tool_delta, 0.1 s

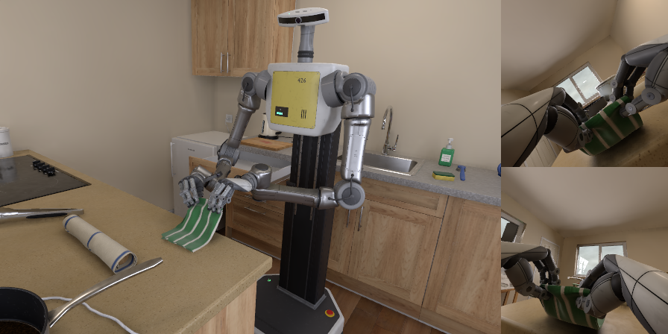R -170 410 946, 27 49 -83, -43 -71 -56, 1, tips 17 42 133, 24 58 135, 6 59 135, -11 55 131. L -103 409 894, -47 71 -52, 44 70 57, 1, tips 17 -42 133, 25 -59 135, 6 -60 135, -11 -55 132. Base. Camera 1400, 1 28 96, 100 -4 0

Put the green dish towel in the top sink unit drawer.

R506515494507500507499t501509497i499494498m500497499r500500500 L501484491491500499499t500491497i499505498m501502499r500500500 B500500500
